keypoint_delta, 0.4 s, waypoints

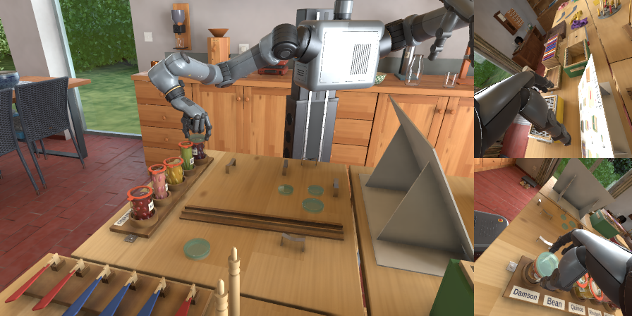R -136 349 947, 0 100 0, 90 0 -43, 36, tips 17 10 124, 26 79 125, 6 45 64, -14 42 56. L 475 74 685, 0 100 0, -25 0 97, 96, tips 17 13 122, 29 -106 123, 6 -107 125, -18 -107 121. Base. Camera 458, 0 41 91, 100 0 0

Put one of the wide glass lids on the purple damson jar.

R501485499495500502505501497t500496500i500504500m500500500r500500500 L500500500 B500500500
